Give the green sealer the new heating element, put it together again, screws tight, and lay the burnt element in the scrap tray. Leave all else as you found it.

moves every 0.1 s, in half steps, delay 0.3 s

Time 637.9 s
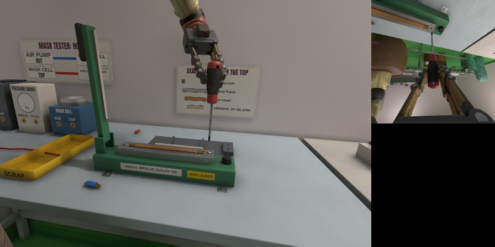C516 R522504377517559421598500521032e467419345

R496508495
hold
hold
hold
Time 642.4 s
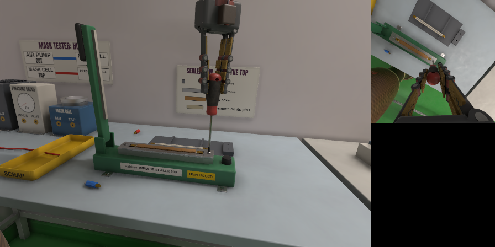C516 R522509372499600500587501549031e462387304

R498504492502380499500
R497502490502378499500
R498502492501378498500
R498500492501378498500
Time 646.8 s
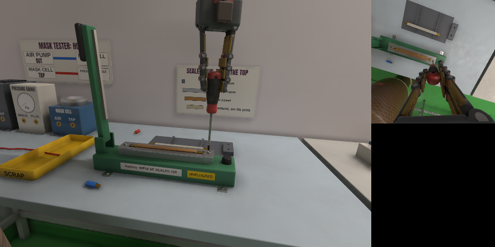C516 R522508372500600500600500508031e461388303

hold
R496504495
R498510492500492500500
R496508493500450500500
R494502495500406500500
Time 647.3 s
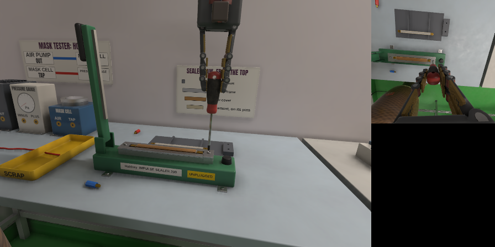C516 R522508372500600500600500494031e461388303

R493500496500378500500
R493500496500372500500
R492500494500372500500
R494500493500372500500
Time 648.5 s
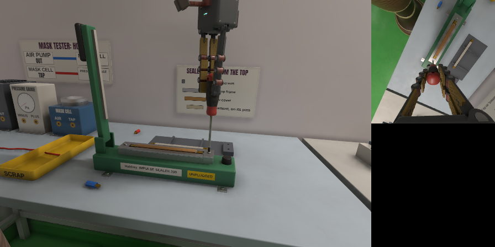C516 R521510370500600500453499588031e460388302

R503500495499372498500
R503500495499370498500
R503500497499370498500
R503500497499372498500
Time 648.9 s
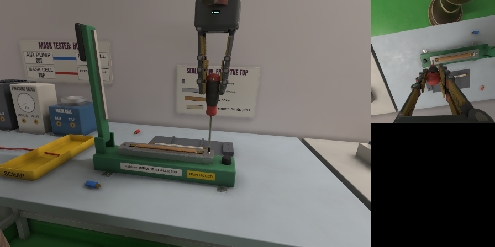C516 R522510369499600500402499519031e461388302

R502500499499372498500
R502500499499372498500
R501500502499372498500
R499500502499380498500
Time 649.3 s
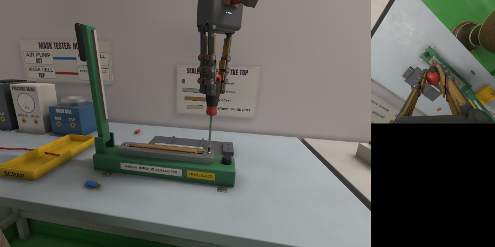C516 R523509370499600500424500435031e461388302

R498492501501420498500
R497484497501474498500
R498482492500544500500
R498488492500596500500
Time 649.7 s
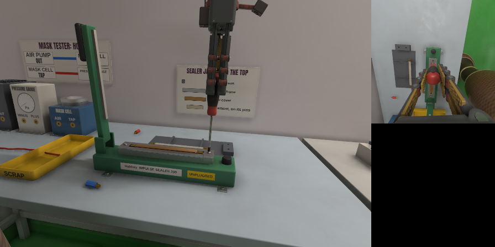C516 R523509370499600500501500400031e462389303

R496496493501620502500
R494498493499626502500
R494496493499626502500
R494496495498626501500
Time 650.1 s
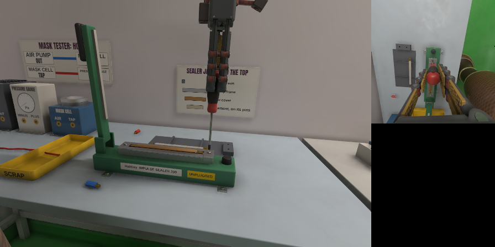C516 R523508370500600500483500402031e461388302

R493496496498626501500
R491498498500628500500
R493496498500628500500
R494496500501626502500
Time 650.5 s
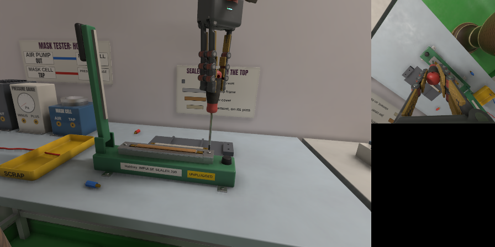C516 R523508369499600500413499451031e460388301

R494494502501626502500
R494496502501628502500
R496496501500628500500
R497496503500628500500
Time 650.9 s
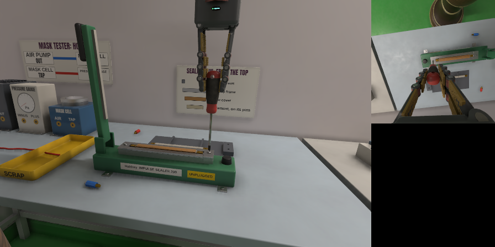C516 R521508369500600500407500538031e460388301

R497496503500626500500
R497496503501626502500
R499496502501626502500
R502496501501628502500
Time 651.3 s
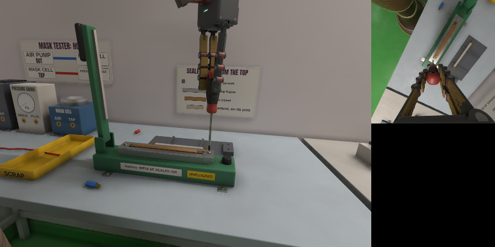C516 R521508370500600500472500596031e460388301

R502496501500628500500
R502496499500628500500
R502496499500626500500
R501498498501618502500
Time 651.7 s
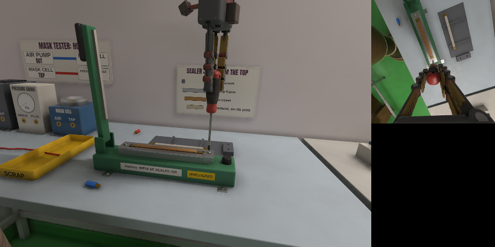C516 R521508371499600500557500582031e460388302

R501504498501578502500
R499510496500524500500
R497508497499456498500
R493502498499404498500
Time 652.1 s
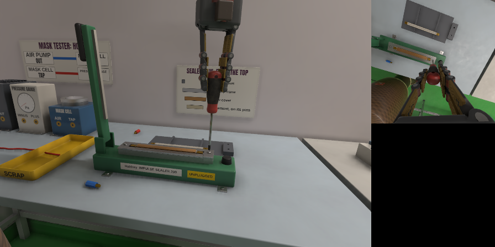C516 R522508372500600500600500508031e461389302

R493500496499378498500
R493500496500372500500
R494500493500372500500
R494500493500370500500
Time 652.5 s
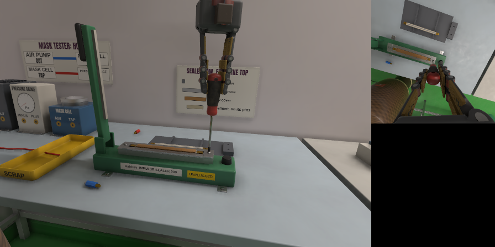C516 R522509372500600500597500526031e461389303

R494500493499370498500
R496500493499370498500
R498500492500372500500
R500500492500372500500
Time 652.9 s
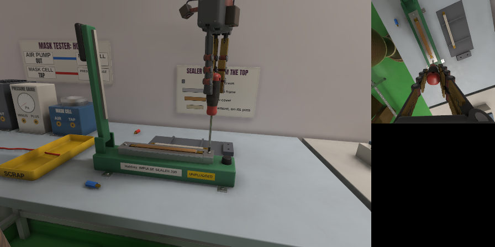C516 R521509371500600500540500592031e460389302

R500500492499372498500
R500500492499370498500
R500500494499370498500
R502500493499370498500
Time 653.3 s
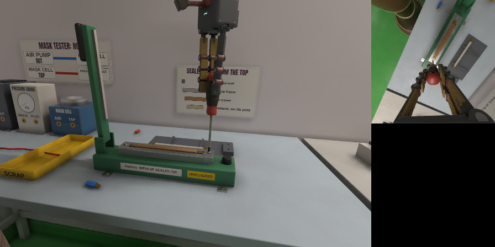C516 R521509370499600500454499589031e460389302

R503500495499372498500
R503500497499372498500
R504500499499372498500
R504500499499370498500
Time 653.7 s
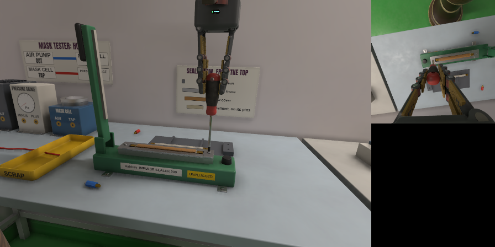C516 R522509369500600501402499518031e460389301

R502500499499370498500
R500500500501370498500
R500500500501372498500
R498500501501380498500
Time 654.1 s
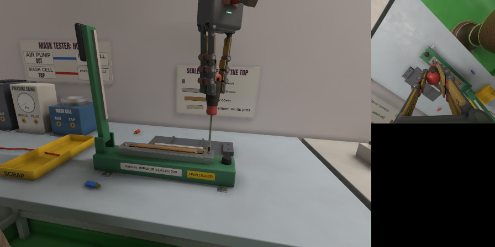C516 R523509370499600500424499435031e461389302

R498500501499420498500
hold
Re507490508
hold
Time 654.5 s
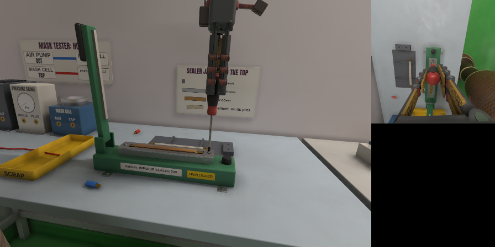C516 R523509370499600500501500400031e462390302

hold
R499492496
R498484494501506498500
R498484492500548500500
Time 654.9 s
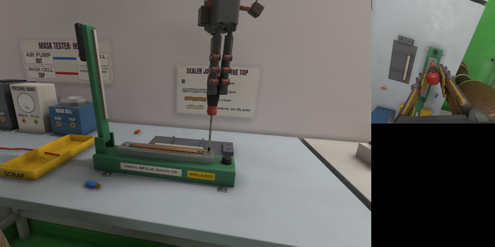C516 R523509371499600500516500401031e462389303

R496488493500596500500
R496494493501622502500
R494496495500626500500
R494498493499626502500
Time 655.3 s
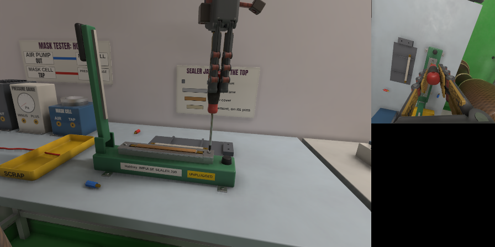C516 R523508370500600500504500400031e461389302

R493496496498626501500
R493496496500628500500
R493496498500628500500
R493496498501628502500
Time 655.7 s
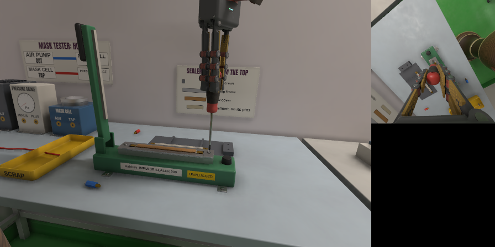C516 R523508369500600500426500433031e460388301

R494496500501626502500
R494496502501626502500
R494496502501626502500
R494496502500628500500
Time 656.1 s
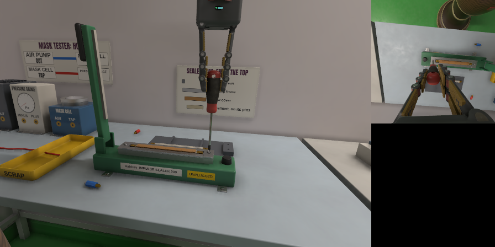C516 R522508369500600500401500516031e460388301

R496496501498628501500
R497496503501628502500
R499496504501626502500
R501496502500626500500
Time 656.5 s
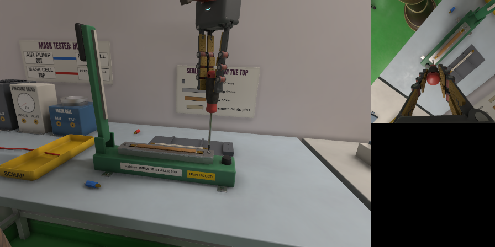C516 R521508370500600500451500587031e460388301

R501496502500626500500
R500496500500628500500
R502496499501628502500
R504498499501628502500
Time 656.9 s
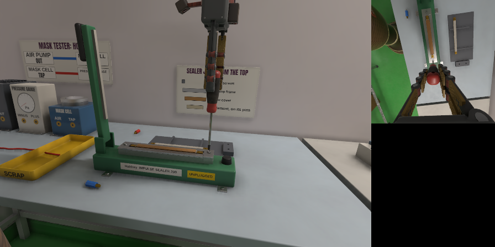C516 R521508371499600500537500593031e460389302

R504498499500618500500
R501504498500576500500
R498508499500524500500
R495508497500456500500
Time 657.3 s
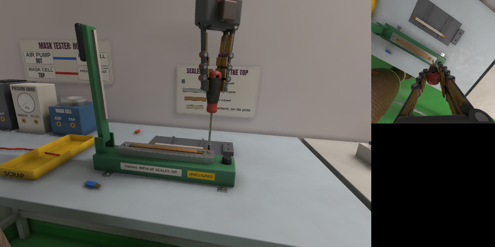C516 R522508372499600500596501528031e461389302

R493502498499404498500
R493500496501378498500
R492500494501372498500
R494502493500372500500
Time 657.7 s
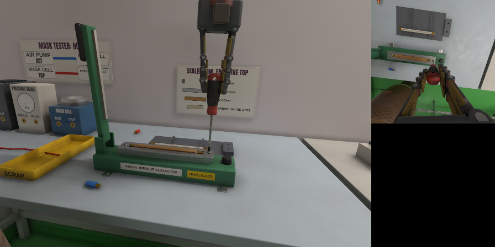C516 R522509372499600500600501507031e461390303

R494502493500370500500
R496502493499370498500
R495502491499370498500
R498500492499372498500
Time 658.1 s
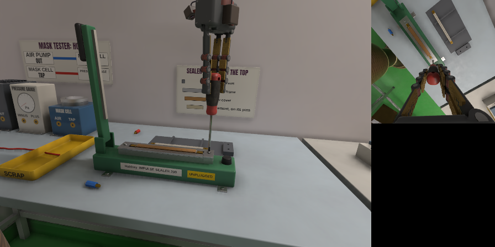C516 R521509371500600500560500580031e460389302

R500500492499372498500
R500500492499370498500
R500500492499370498500
R502500493499370498500
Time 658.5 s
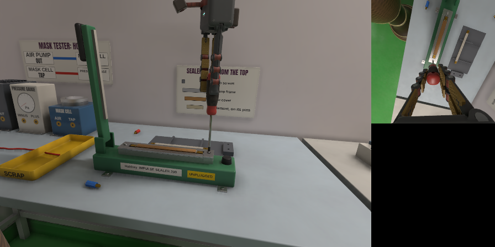C516 R521509370500600500474500597031e460389302

R502500493499372498500
R503500495499372498500
R503500495499370498500
R503500497499370498500
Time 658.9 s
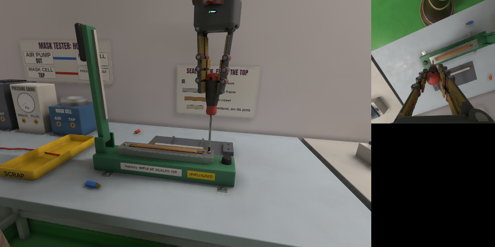C516 R521509370500600500408500540031e460389301

R504500499499370498500
R502500499499372498500
R500500500501372498500
R500500500501370498500
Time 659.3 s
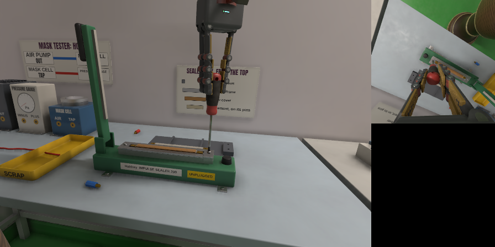C516 R522509369499600500412499453031e461389301

R498500501501378498500
R498492501499420498500
R498484499499474498500
R498482494500542500500
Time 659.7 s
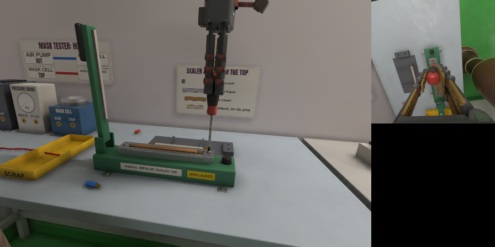C516 R523509370499600500481500402031e461390302

R495488491500596500500
R495496491500622500500
R496498493500626500500
R494496495501626502500
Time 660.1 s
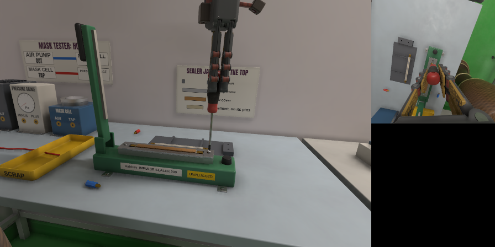C516 R523507370500600500504500400031e461389301

R493496496499628502500
R493496496499628502500
R493496498498626501500
R494496500500626500500
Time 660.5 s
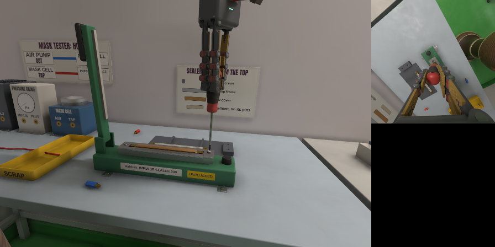C516 R523508369500600500426500433031e460389301

R494496500500628500500
R494496500501628502500
R494496502501626502500
R494496502500626500500
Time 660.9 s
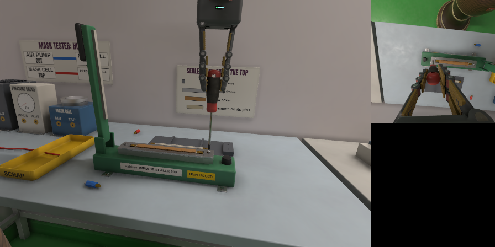C516 R522507369500600499401500516031e460389301

R497496503500628500500
R497496503500628500500
R499496502501626502500
R501496502501626502500
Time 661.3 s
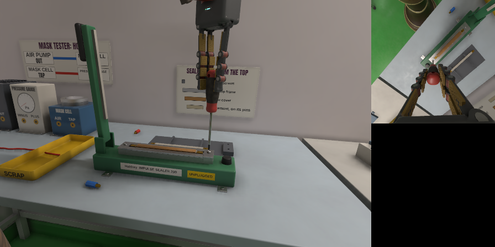C516 R521508370499600500451500587031e459389301

R501496502501628502500
R501496502500628500500
R502496499500626500500
R502496499500626500500
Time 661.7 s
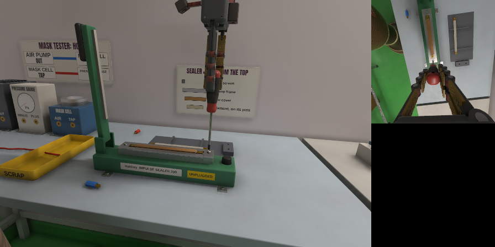C516 R521508371499600500537500593031e460389301

R503496497500620500500
R501496498500578500500
R499496498500532500500
hold
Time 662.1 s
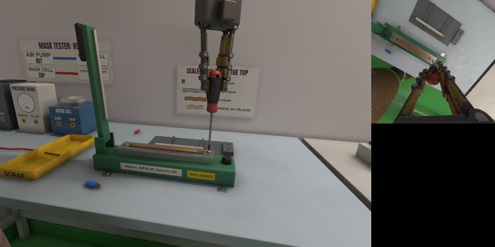C516 R522508372500600500596500529031e460390302

hold
hold
hold
R498504499
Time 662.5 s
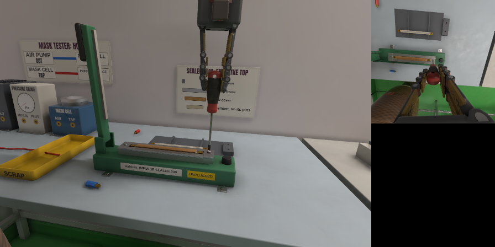C516 R522508372500600500600500494031e460390302

R498510499500492500500
R496508499500450500500
R493502498500404500500
R491502497502378499500
R492502494502374499500
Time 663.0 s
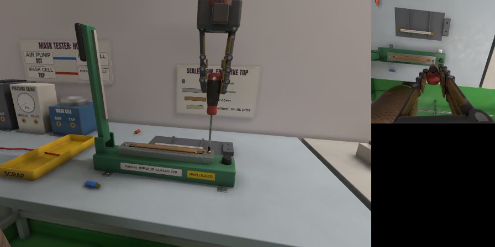C516 R522509372500600500600500499031e461390303

R492502494502372499500
R494502493500372500500
R494502493500372500500
R495502491500372500500
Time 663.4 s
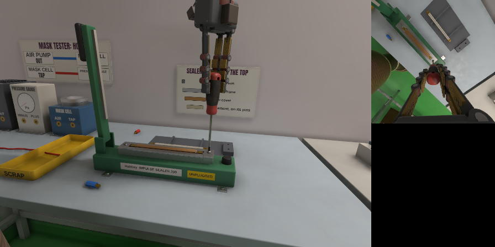C516 R521509372500600500568500573031e460390302

R497502490502370499500
R497502490502370499500
R500502492500372500500
R500502492499372498500
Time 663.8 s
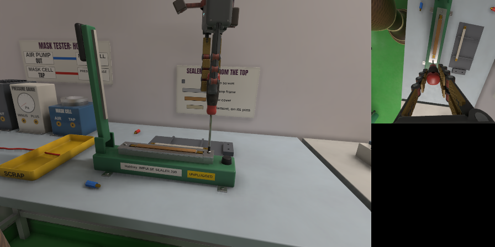C516 R521509371500600500486500599031e460390302

R502502493499372498500
R502502493499372498500
R503502495499372498500
R503502495499372498500
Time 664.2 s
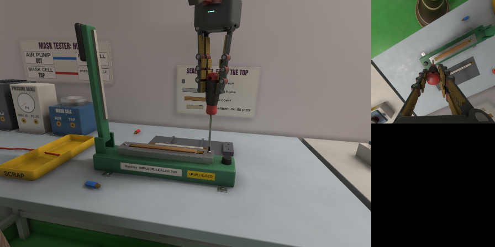C516 R521509370500600500414500550031e460390301

R503502497501370498500
R503502497501370498500
R502502499501372498500
R502502501499372498500
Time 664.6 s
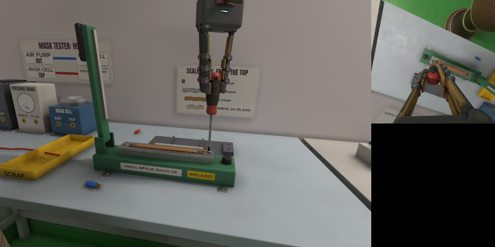C516 R522509370499600500407499464031e460390301

R501502502501372498500
R499500502501380498500
R498492501501422498500
R498484499501474498500
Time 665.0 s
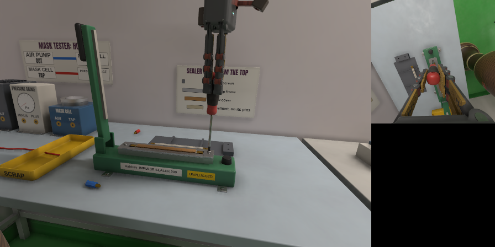C516 R523509370499600499470499404031e461391302

R498484494502542499500
R495488491500594500500
R495496489501622502500
R496498493498626501500
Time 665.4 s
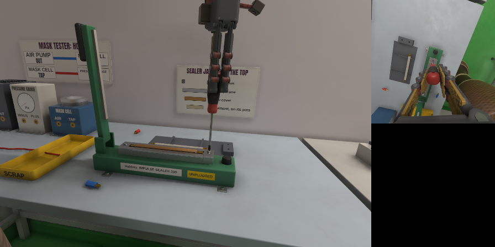C516 R524508371500600500511500401031e461390302

R494498493498626501500
R494496495498626501500
R493496496501628502500
R493496496501628502500
